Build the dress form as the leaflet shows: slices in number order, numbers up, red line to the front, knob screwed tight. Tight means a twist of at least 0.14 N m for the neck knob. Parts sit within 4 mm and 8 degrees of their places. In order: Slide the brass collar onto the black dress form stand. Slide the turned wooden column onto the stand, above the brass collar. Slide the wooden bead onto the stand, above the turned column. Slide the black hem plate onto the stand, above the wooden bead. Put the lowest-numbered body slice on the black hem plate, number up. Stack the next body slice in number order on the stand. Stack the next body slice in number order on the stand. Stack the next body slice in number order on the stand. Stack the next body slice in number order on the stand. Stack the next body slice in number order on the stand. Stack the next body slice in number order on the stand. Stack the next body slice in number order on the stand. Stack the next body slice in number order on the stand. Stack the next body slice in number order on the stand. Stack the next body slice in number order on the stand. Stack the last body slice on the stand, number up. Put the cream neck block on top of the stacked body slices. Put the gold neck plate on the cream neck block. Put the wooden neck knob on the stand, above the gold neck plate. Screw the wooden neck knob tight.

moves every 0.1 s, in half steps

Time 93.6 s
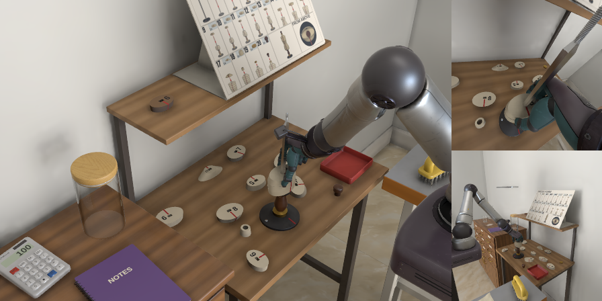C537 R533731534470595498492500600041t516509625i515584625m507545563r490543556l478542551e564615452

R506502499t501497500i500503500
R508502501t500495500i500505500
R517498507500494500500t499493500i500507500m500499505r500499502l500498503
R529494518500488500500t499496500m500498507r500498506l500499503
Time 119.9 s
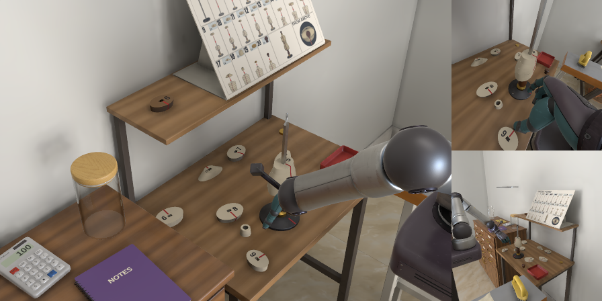C537 R526740504465592519549500587051t515502625i515591625m506544574r490540566l479539559e568631417

R491526484499454496500
R491526482499454496500
R489524480499454496500
R489524480499454496500
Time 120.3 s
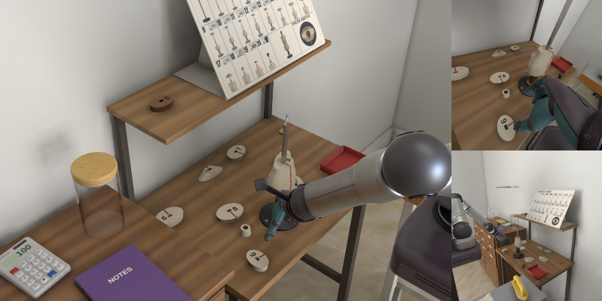C537 R524744501464593509525500597051t515502625i515591625m506544574r490540566l479539559e567633416

R489524480501454496500
R490524478500456498500
R490524476500454498500
R488522475499454496500
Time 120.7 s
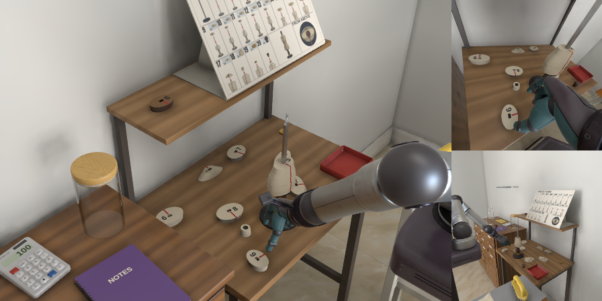C537 R521749496465594498494500600051t515502625i515591625m506544574r490540566l479539559e566637415

R488524475501454496500e486532487
R489522474501456496500e489538484
R491522474501460496500
R492518476500464498500
